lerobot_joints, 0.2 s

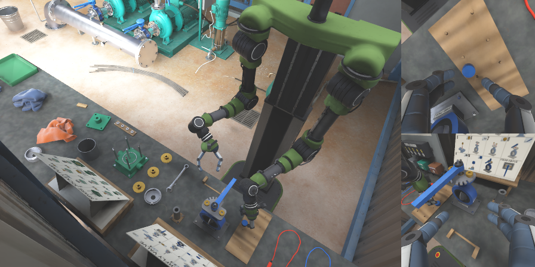R joints 18 -16 112 65 -102 25, 448 -137 1046, 65 50 -57, 60 -80 0, 69, tips 0 -44 145, 12 43 146, -12 43 147. L joints -21 2 82 -40 -75 -99, 484 142 877, -1 0 -100, 61 79 0, 48, tips 0 33 145, 12 -32 146, -12 -32 146. Torso joints 805. Base. Camera 1039 209 2207, -51 -35 -79, -61 79 3
{"right_j1.pos": 17.7, "right_j2.pos": -16.2, "right_j3.pos": 112.1, "right_j4.pos": 64.8, "right_j5.pos": -102.0, "right_j6.pos": 25.0, "right_grip.pos": 55, "right_thumb_x.pos": 0.0, "right_thumb_y.pos": -43.6, "right_thumb_z.pos": 145.2, "right_index_x.pos": 11.5, "right_index_y.pos": 42.7, "right_index_z.pos": 146.4, "right_middle_x.pos": -11.5, "right_middle_y.pos": 42.9, "right_middle_z.pos": 146.9, "left_j1.pos": -20.6, "left_j2.pos": 1.8, "left_j3.pos": 82.3, "left_j4.pos": -39.7, "left_j5.pos": -74.9, "left_j6.pos": -99.4, "left_grip.pos": 38, "left_thumb_x.pos": 0.0, "left_thumb_y.pos": 33.1, "left_thumb_z.pos": 145.3, "left_index_x.pos": 11.5, "left_index_y.pos": -31.8, "left_index_z.pos": 146.5, "left_middle_x.pos": -11.5, "left_middle_y.pos": -31.7, "left_middle_z.pos": 146.3, "t1.pos": 805.3, "forward.pos": 0.0, "left.pos": 0.0, "turn_left.pos": 0.0}

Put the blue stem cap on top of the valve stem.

{"right_j1.pos": 17.7, "right_j2.pos": -16.2, "right_j3.pos": 112.1, "right_j4.pos": 64.8, "right_j5.pos": -102.0, "right_j6.pos": 25.0, "right_grip.pos": 55, "right_thumb_x.pos": 0.0, "right_thumb_y.pos": -43.7, "right_thumb_z.pos": 145.1, "right_index_x.pos": 11.5, "right_index_y.pos": 43.5, "right_index_z.pos": 146.2, "right_middle_x.pos": -11.5, "right_middle_y.pos": 43.2, "right_middle_z.pos": 146.9, "left_j1.pos": -20.6, "left_j2.pos": 1.9, "left_j3.pos": 81.6, "left_j4.pos": -39.8, "left_j5.pos": -74.3, "left_j6.pos": -98.9, "left_grip.pos": 38, "left_thumb_x.pos": 0.0, "left_thumb_y.pos": 33.2, "left_thumb_z.pos": 145.2, "left_index_x.pos": 11.5, "left_index_y.pos": -32.4, "left_index_z.pos": 146.3, "left_middle_x.pos": -11.5, "left_middle_y.pos": -32.1, "left_middle_z.pos": 145.9, "t1.pos": 805.4, "forward.pos": 0.0, "left.pos": 0.0, "turn_left.pos": 0.0}
